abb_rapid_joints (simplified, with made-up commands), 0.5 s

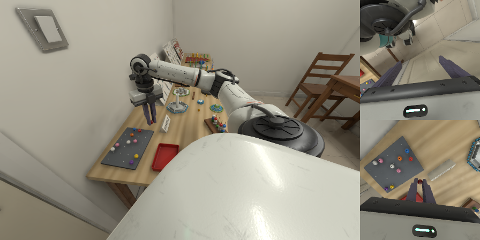R joints 73 66 -63 95 -96 102 49, 461 -400 103, 1 1 -100, -37 -93 -1, 16. L joints 21 117 29 136 -35 101 -126, 195 285 290, 0 0 -100, 0 100 0, 128. Torso joints 286. Base. Head -60 39. Camera 113 -74 486, 39 -67 -64, -87 -50 0
T_ROB_R: MoveAbsJ [73.4,66.1,-62.8,95.5,-95.5,102.0,48.7], v10, fine, tool0;
T_ROB_R: g_MoveTo 16.3;
T_ROB_L: MoveAbsJ [20.5,116.6,29.0,136.1,-34.9,101.1,-125.9], v10, fine, tool0;
T_ROB_L: g_MoveTo 128.0;
Set_torso [286.2];
Set_base [0.0,0.0,0.0];
Set_head [-59.9,39.4];

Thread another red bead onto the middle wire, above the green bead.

T_ROB_R: MoveAbsJ [69.2,88.0,-59.9,107.4,-87.4,99.2,48.0], v300, fine, tool0;
T_ROB_R: g_MoveTo 14.3;
